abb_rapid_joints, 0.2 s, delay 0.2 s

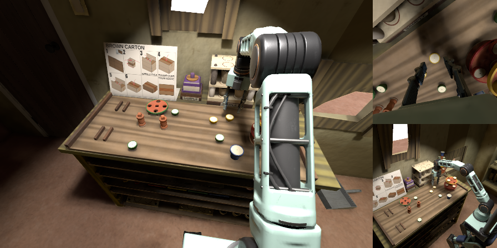R joints -5 43 -8 68 5 69 15, 641 8 105, 0 -1 -100, -29 -96 1, 56. Torso joints 267. Base. Head 8 45. Camera 1 146 606, 70 10 -71, 14 -99 0
MoveAbsJ [-5.2,43.5,-7.7,68.0,5.3,68.8,14.7], vmax, fine, tool0;
g_MoveTo 55.9;
Set_torso [266.8];
Set_base [0.0,0.0,0.0];
Set_head [7.8,45.0];

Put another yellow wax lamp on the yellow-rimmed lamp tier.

MoveAbsJ [-5.2,44.6,-7.5,69.2,5.4,66.5,14.3], vmax, fine, tool0;
Set_head [7.9,45.1];
